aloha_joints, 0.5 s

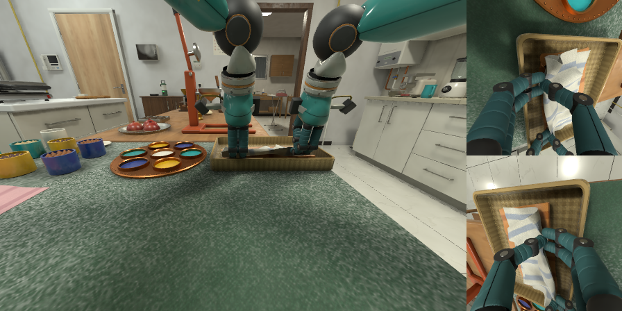R joints 105 64 -84 107 68 -69 -107, 577 -168 44, 37 -1 -93, -93 -1 -37, 0, tips 0 -4 142, 12 5 144, -12 5 144. L joints 133 33 -114 95 -94 53 92, 556 -12 45, 36 -1 -93, 93 -1 36, 0, tips 0 2 141, 12 -7 144, -12 -7 144. Torso joints 396. Base. Head 0 22. Camera 190 0 179, 93 0 -38, 0 -100 0
[2.328, 0.581, -1.989, 1.659, -1.643, 0.925, 1.608, 0.00, 0.000, 0.002, 0.141, 0.012, -0.007, 0.144, -0.012, -0.007, 0.144, 1.828, 1.112, -1.470, 1.870, 1.189, -1.213, -1.876, 0.00, 0.000, -0.004, 0.142, 0.012, 0.005, 0.144, -0.012, 0.005, 0.144, 0.396, 0.000, 0.000, 0.000, -0.002, 0.385]

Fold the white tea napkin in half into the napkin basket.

[2.339, 0.590, -1.997, 1.708, -1.680, 0.923, 1.663, 0.00, 0.000, -0.020, 0.126, 0.012, 0.014, 0.133, -0.012, 0.010, 0.134, 1.826, 1.121, -1.470, 1.901, 1.173, -1.219, -1.848, 0.00, 0.000, 0.019, 0.126, 0.012, -0.014, 0.133, -0.012, -0.014, 0.133, 0.396, 0.000, 0.000, 0.000, 0.000, 0.383]
